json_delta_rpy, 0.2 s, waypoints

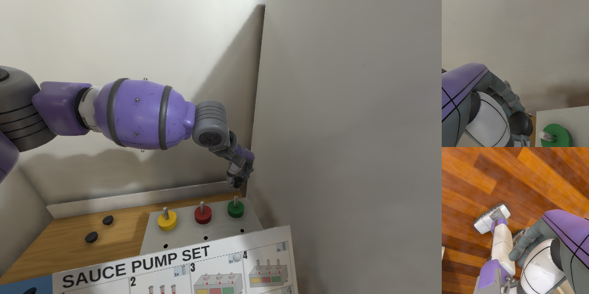R -29 -214 472, 75 43 -51, -60 12 -79, 30, tips 15 25 124, 21 69 125, 4 69 126, -12 70 122. L 533 37 1047, 8 11 -99, -79 61 0, 28, tips 15 -24 124, 24 -67 126, 6 -67 125, -10 -43 55. Base. Camera 181 18 1331, 88 17 -45, 20 -98 0

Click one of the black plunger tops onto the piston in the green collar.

{"right": {"position": {"x": -0.9, "y": -0.7, "z": 0.0}, "thumb": {"thumb_x": -0.2, "thumb_y": -0.2, "thumb_z": 0.0}, "index": {"index_x": 0.0, "index_y": -0.1, "index_z": -0.3}, "ring": {"ring_x": 0.0, "ring_y": 0.3, "ring_z": 0.1}}, "left": {"position": {"x": 0.0, "y": 0.0, "z": -2.0}, "rotation": {"roll": -0.1, "pitch": 0.0, "yaw": 0.4}, "grip": 0.15, "thumb": {"thumb_x": 2.3, "thumb_y": -23.3, "thumb_z": -6.8}, "index": {"index_x": -1.1, "index_y": 11.5, "index_z": -3.1}, "middle": {"middle_x": -0.2, "middle_y": 9.7, "middle_z": -3.8}, "ring": {"ring_x": 0.0, "ring_y": 0.4, "ring_z": 0.3}}, "base": {"forward": -0.3, "left": -0.2, "turn_left": 0.0}}
